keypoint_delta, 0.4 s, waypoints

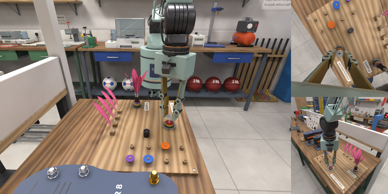R 101 344 525, 0 100 -1, -79 0 61, 33. Camera 411, 0 46 89, 100 0 0

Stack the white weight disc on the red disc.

R500502501493500506507500495
